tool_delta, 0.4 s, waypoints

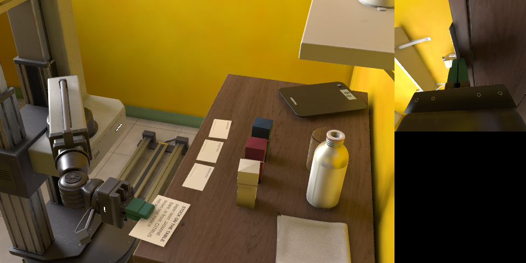R -110 678 677, 92 0 -40, 0 100 -1, 0. Base. Camera 680, 0 57 82, 100 0 0

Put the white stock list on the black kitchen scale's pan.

R501402500502500500499 B500500500
